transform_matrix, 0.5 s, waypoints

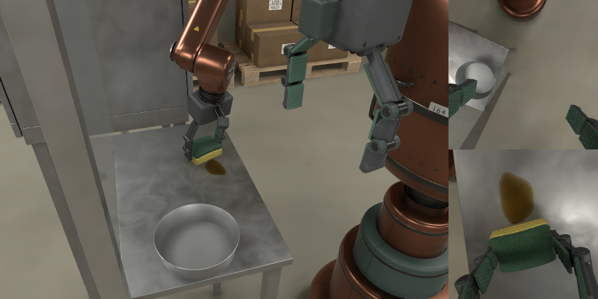R 580 -296 28, 5 -24 -97, 98 21 0, 83. L 601 177 359, 0 0 -100, 0 100 0, 138. Camera 874 463 606, -34 -73 -59, -90 43 0
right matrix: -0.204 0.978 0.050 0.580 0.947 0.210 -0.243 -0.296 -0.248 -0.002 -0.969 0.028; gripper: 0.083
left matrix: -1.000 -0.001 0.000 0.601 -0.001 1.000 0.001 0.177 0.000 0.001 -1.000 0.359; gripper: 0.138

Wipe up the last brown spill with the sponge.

right matrix: -0.215 0.975 0.051 0.578 0.946 0.220 -0.237 -0.207 -0.243 -0.003 -0.970 0.028; gripper: 0.082
left matrix: -1.000 -0.001 0.000 0.602 -0.001 1.000 0.000 0.177 0.000 0.000 -1.000 0.359
